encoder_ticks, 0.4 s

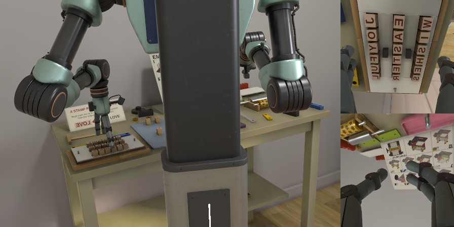R joints -25 2 140 0 -61 -87, 453 -242 205, 82 -1 -58, 2 100 1, 29, tips 0 -24 146, 12 22 147, -12 22 147. L joints -37 26 137 22 -97 39, 225 285 62, 0 -1 -100, -94 -34 1, 126, tips 0 74 146, 12 -74 147, -12 -74 147. Torso joints 837. Base. Camera -900 119 479, 95 -5 -30, -8 -99 -7
1768,2067,3641,2045,1359,1058,29,0,-24,146,12,22,147,-12,22,147,1633,2347,3603,2293,947,2492,126,0,74,146,12,-74,147,-12,-74,147,837,0,0,2048

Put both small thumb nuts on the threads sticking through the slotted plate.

1768,2068,3641,2045,1358,1058,29,0,-24,146,12,22,147,-12,22,147,1642,2399,3639,2345,916,2544,126,0,74,146,12,-73,147,-12,-73,147,837,0,0,2048
